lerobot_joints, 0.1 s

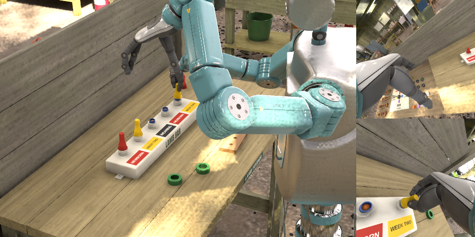R joints 31 39 -13 96 1 -93 63, 531 -482 128, 8 -13 -99, 53 -84 15, 13, tips 15 31 124, 24 58 125, 7 60 125. L joints 115 45 -54 100 81 -114 49, 458 250 530, 0 0 -100, -100 0 0, 96, tips 15 12 123, 21 -106 124, 4 -106 125. Torso joints 333. Base. Camera 180 1476 1087, 15 -86 -48, -99 -16 -2
{"right_j1.pos": 30.9, "right_j2.pos": 38.6, "right_j3.pos": -12.5, "right_j4.pos": 95.5, "right_j5.pos": 0.8, "right_j6.pos": -92.6, "right_j7.pos": 62.9, "right_grip.pos": 14, "right_thumb_x.pos": 15.5, "right_thumb_y.pos": 30.6, "right_thumb_z.pos": 124.1, "right_index_x.pos": 23.8, "right_index_y.pos": 58.4, "right_index_z.pos": 125.4, "right_middle_x.pos": 6.7, "right_middle_y.pos": 59.6, "right_middle_z.pos": 125.0, "left_j1.pos": 114.9, "left_j2.pos": 45.4, "left_j3.pos": -53.9, "left_j4.pos": 100.1, "left_j5.pos": 80.7, "left_j6.pos": -114.3, "left_j7.pos": 48.8, "left_grip.pos": 100, "left_thumb_x.pos": 15.2, "left_thumb_y.pos": 12.0, "left_thumb_z.pos": 123.1, "left_index_x.pos": 21.2, "left_index_y.pos": -105.7, "left_index_z.pos": 124.2, "left_middle_x.pos": 4.1, "left_middle_y.pos": -106.2, "left_middle_z.pos": 125.3, "t1.pos": 332.9, "forward.pos": 0.0, "left.pos": 0.0, "turn_left.pos": 0.0}

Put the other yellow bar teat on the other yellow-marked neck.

{"right_j1.pos": 28.9, "right_j2.pos": 38.5, "right_j3.pos": -13.9, "right_j4.pos": 97.1, "right_j5.pos": -3.4, "right_j6.pos": -91.0, "right_j7.pos": 65.5, "right_grip.pos": 12, "right_thumb_x.pos": 15.5, "right_thumb_y.pos": 31.6, "right_thumb_z.pos": 123.9, "right_index_x.pos": 23.6, "right_index_y.pos": 57.7, "right_index_z.pos": 125.3, "right_middle_x.pos": 6.7, "right_middle_y.pos": 59.1, "right_middle_z.pos": 124.8, "left_j1.pos": 114.9, "left_j2.pos": 45.4, "left_j3.pos": -53.9, "left_j4.pos": 100.1, "left_j5.pos": 80.7, "left_j6.pos": -114.3, "left_j7.pos": 48.8, "left_grip.pos": 100, "left_thumb_x.pos": 15.2, "left_thumb_y.pos": 12.0, "left_thumb_z.pos": 123.1, "left_index_x.pos": 21.2, "left_index_y.pos": -105.7, "left_index_z.pos": 124.2, "left_middle_x.pos": 4.1, "left_middle_y.pos": -106.2, "left_middle_z.pos": 125.3, "t1.pos": 332.9, "forward.pos": 0.0, "left.pos": 0.0, "turn_left.pos": 0.0}
